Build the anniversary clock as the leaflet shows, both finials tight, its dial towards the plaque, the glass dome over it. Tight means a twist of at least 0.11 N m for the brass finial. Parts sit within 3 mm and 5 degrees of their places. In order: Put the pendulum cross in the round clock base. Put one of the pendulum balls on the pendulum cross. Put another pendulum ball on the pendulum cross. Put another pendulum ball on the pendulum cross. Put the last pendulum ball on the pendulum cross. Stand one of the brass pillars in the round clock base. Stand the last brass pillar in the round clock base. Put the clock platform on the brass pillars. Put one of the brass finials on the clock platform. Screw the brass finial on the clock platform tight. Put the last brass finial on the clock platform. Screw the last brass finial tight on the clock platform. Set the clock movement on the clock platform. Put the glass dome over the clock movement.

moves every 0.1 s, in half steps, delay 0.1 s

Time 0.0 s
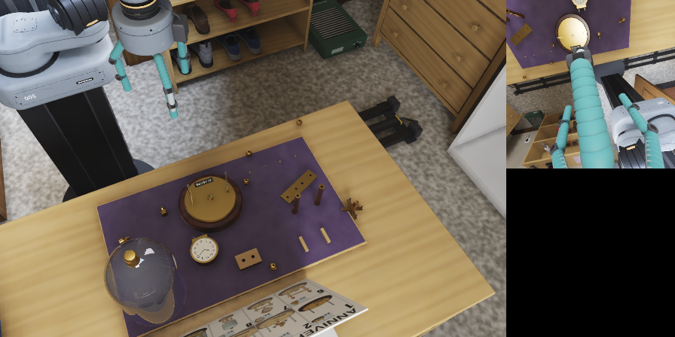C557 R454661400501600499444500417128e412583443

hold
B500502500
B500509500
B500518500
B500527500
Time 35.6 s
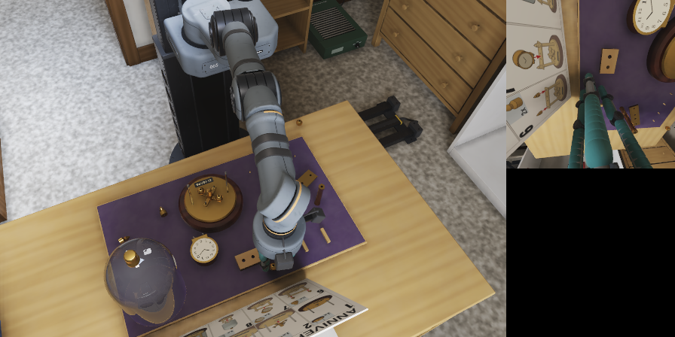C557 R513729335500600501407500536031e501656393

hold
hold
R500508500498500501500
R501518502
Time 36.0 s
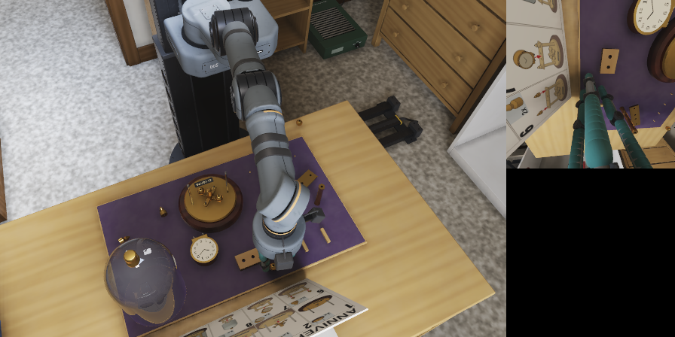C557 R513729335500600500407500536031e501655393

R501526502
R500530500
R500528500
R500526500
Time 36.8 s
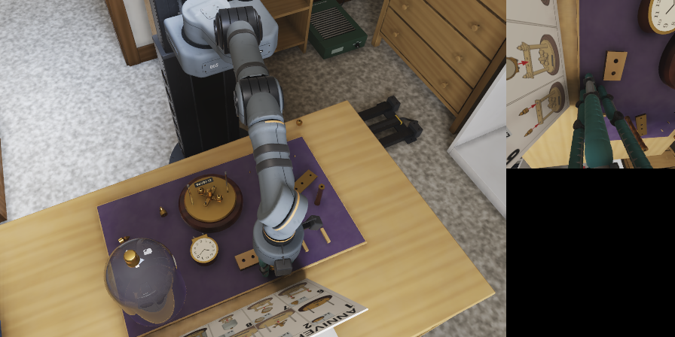C557 R512739335500600500407500536031e502659393

hold
hold
R500502500500500500469
hold
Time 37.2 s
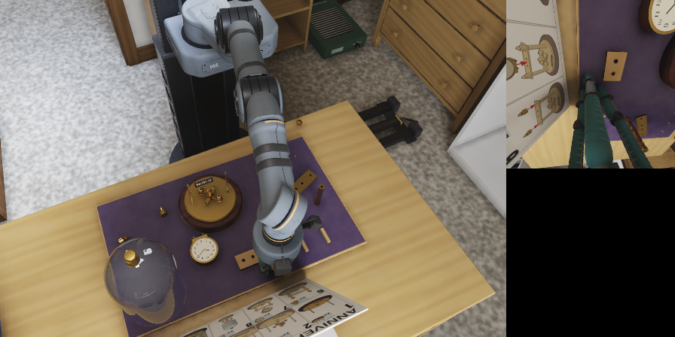C557 R513739336500600500407500536028e502659394

hold
hold
hold
hold
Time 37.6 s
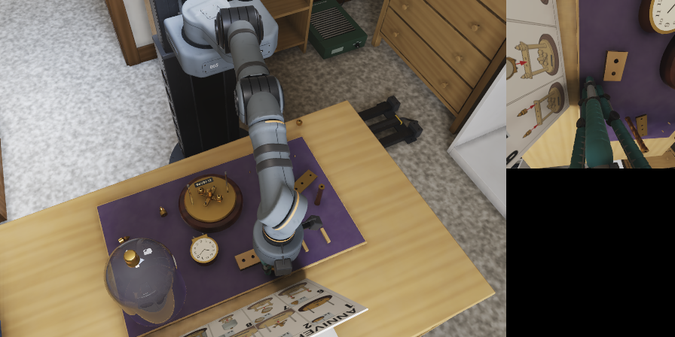C557 R513739336500600500407500536017e502659394

hold
hold
R500496500
R500480500500502500500
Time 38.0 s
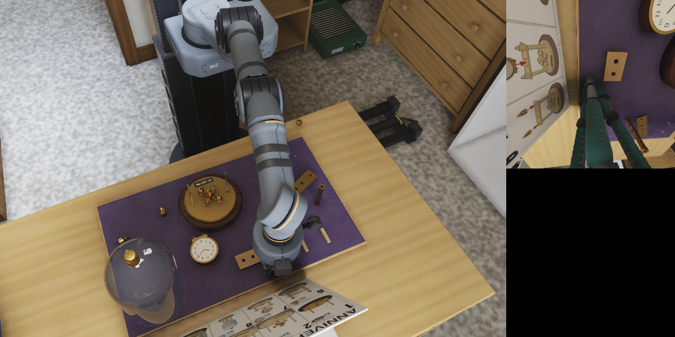C557 R513739336500600500407500536016e502659394

R498462504500504500500
R484444521500510500500e500456528
R468436544500514500500e499438547
R457440562500514500500
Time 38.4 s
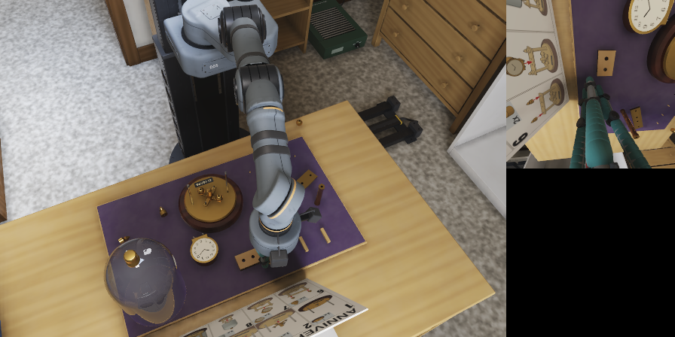C557 R508726341501600498410502543016e502650400

R450450570501514502500
R444454571504516502500
R447456572504516502500
R447456572503516501500
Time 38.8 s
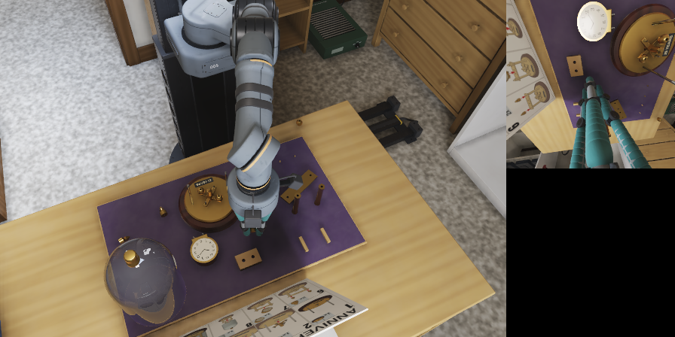C557 R498717355500600498415502552016e499635415

R447454572503516501500
R446454570504516500500
R446456570505516501500
R444464571504518502500
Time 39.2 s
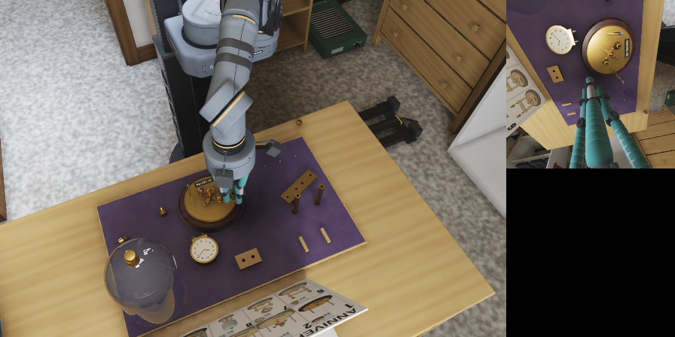C557 R486707370501600498422502562016e495623429

R445476573503520501500e484474560
R456516560503520501500e486492540
R468556541503522501500e486510520
R483576519503518501500
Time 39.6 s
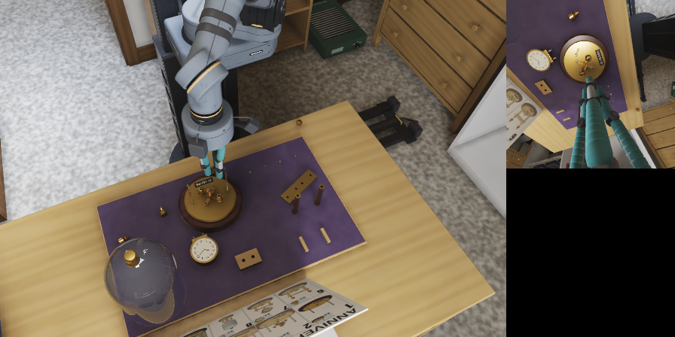C557 R476713384501600499434501575016e491621439

R494574506500514500500
R499556503498510501500
R500534500
R500516500
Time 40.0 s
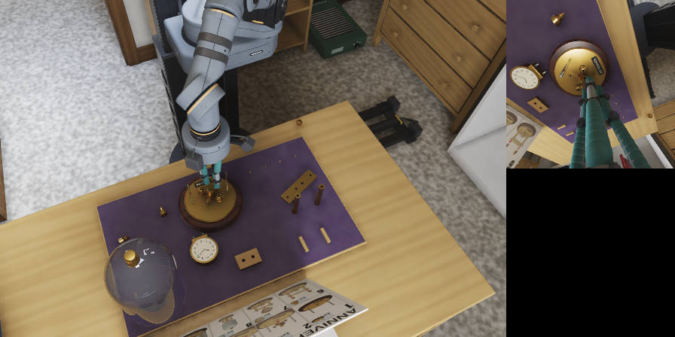C557 R475723384500600499438501579016e490626437

R500504500500502500500
hold
hold
hold
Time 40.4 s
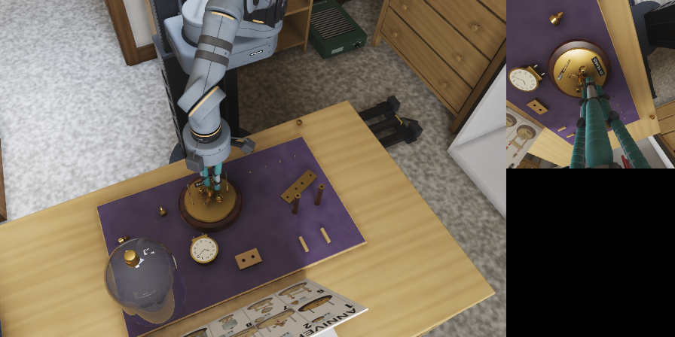C557 R475723384500600499439501579016e490626437

R500504500
R502508499
R502508499
R500508500
R500510500
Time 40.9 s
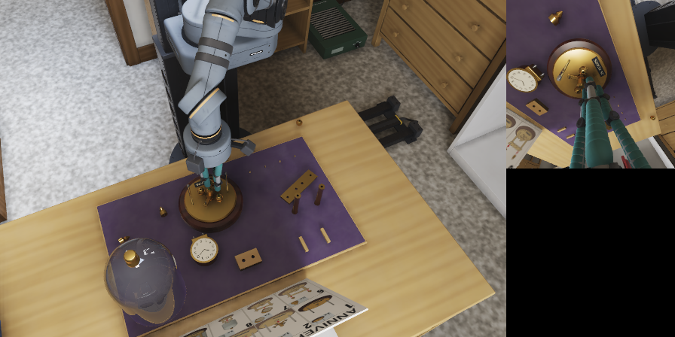C557 R476725384500600499439501579016e490627436

R500510500
R500512500
R500514500
R500512500
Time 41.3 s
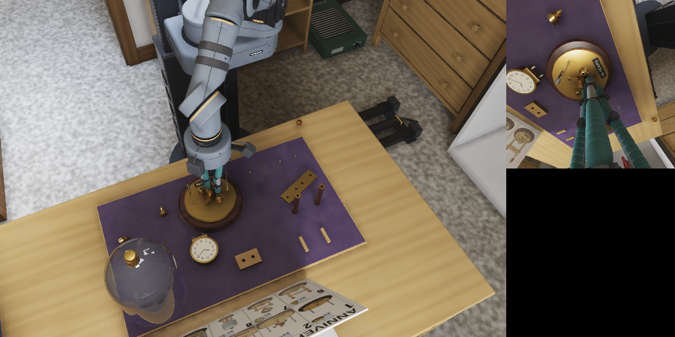C557 R476728384500600499439501579016e490628435

R500508500
hold
hold
R500500500
